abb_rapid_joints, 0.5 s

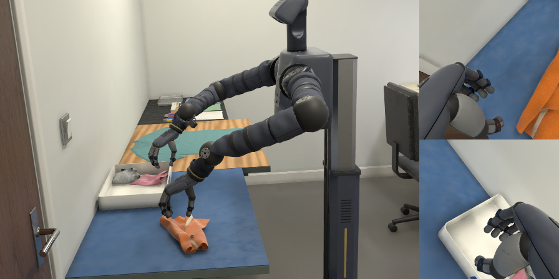R joints 68 32 -86 101 39 -58 53, 564 -37 149, 6 3 -100, 90 44 6, 40, tips 15 19 124, 21 74 125, 4 75 126, -12 75 121, -28 77 109. L joints 61 87 -87 110 59 -30 30, 479 415 138, 5 -1 -100, -98 17 -5, 40, tips 15 -19 124, 21 -74 126, 4 -74 126, -13 -75 121, -28 -77 109. Torso joints 771. Base. Camera 345 1847 748, 2 -97 -26, -100 0 -6
T_ROB_R: MoveAbsJ [67.9,32.3,-85.7,101.5,38.9,-58.3,53.1], vmax, fine, tool0;
T_ROB_R: g_MoveTo 40.1;
T_ROB_R: Set_thumb [15.2,19.3,124.2];
T_ROB_R: Set_index [21.1,74.1,125.1];
T_ROB_R: Set_middle [4.1,74.6,125.5];
T_ROB_R: Set_ring [-12.3,74.6,121.4];
T_ROB_R: Set_little [-27.9,76.9,109.2];
T_ROB_L: MoveAbsJ [61.0,86.6,-86.5,109.9,58.8,-29.7,30.0], vmax, fine, tool0;
T_ROB_L: g_MoveTo 40.4;
T_ROB_L: Set_thumb [14.8,-19.0,124.4];
T_ROB_L: Set_index [20.8,-74.4,125.9];
T_ROB_L: Set_middle [4.5,-74.3,125.5];
T_ROB_L: Set_ring [-12.8,-74.6,121.5];
T_ROB_L: Set_little [-28.0,-76.6,109.3];
Set_torso [771.1];
Set_base [0.0,0.0,0.0];

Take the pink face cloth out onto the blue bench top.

T_ROB_R: MoveAbsJ [67.8,44.3,-85.3,96.0,47.1,-45.9,40.9], vmax, fine, tool0;
T_ROB_R: g_MoveTo 40.2;
T_ROB_R: Set_thumb [15.2,18.9,124.3];
T_ROB_R: Set_index [20.9,74.4,125.3];
T_ROB_R: Set_middle [4.1,74.9,125.5];
T_ROB_R: Set_little [-27.5,76.2,109.4];
T_ROB_L: MoveAbsJ [61.3,88.4,-86.4,109.6,67.0,-27.2,19.0], vmax, fine, tool0;
T_ROB_L: g_MoveTo 40.1;
T_ROB_L: Set_thumb [14.7,-18.9,124.0];
T_ROB_L: Set_index [20.7,-74.6,125.5];
T_ROB_L: Set_middle [4.1,-73.9,125.1];
T_ROB_L: Set_ring [-13.4,-74.8,122.3];
T_ROB_L: Set_little [-28.0,-76.7,109.3];
